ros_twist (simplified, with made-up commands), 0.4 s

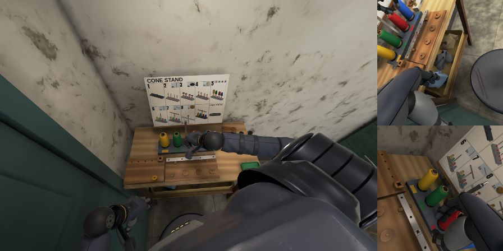R 399 -244 181, 0 1 -100, 100 7 0, 19, tips 16 32 122, 23 66 124, 6 66 123, -9 41 64, -21 39 58. L 267 97 141, -13 25 -96, -34 90 28, 96, tips 15 12 123, 21 -106 124, 4 -106 125, -13 -107 122, -28 -104 102. Base. Head -33 52. Camera 113 -41 823, 52 -33 -79, -54 -84 0

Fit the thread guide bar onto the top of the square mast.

right_twist: {linear: {x: 0.003, y: -0.003, z: -0.124}, angular: {x: 0.00, y: 0.01, z: -0.70}}
right_gripper: {position: 0.037}
right_thumb: {thumb_x: -0.001, thumb_y: -0.023, thumb_z: 0.006}
right_index: {index_x: 0.001, index_y: 0.014, index_z: 0.003}
right_middle: {middle_x: 0.000, middle_y: 0.012, middle_z: 0.004}
right_ring: {ring_x: 0.000, ring_y: 0.000, ring_z: 0.006}
right_little: {little_x: 0.000, little_y: -0.001, little_z: 0.005}
left_twist: {linear: {x: 0.000, y: 0.000, z: 0.000}, angular: {x: 0.00, y: 0.00, z: 0.00}}
left_gripper: {position: 0.096}
left_thumb: {thumb_x: 0.000, thumb_y: 0.000, thumb_z: 0.000}
left_index: {index_x: 0.000, index_y: 0.000, index_z: 0.000}
left_middle: {middle_x: 0.000, middle_y: 0.000, middle_z: 0.000}
left_ring: {ring_x: 0.000, ring_y: 0.000, ring_z: 0.000}
left_little: {little_x: 0.000, little_y: 0.000, little_z: 0.000}
cmd_vel: {linear: {x: 0.000, y: 0.000}, angular: {z: 0.000}}
head: {pan: 0.00, tilt: 0.00}
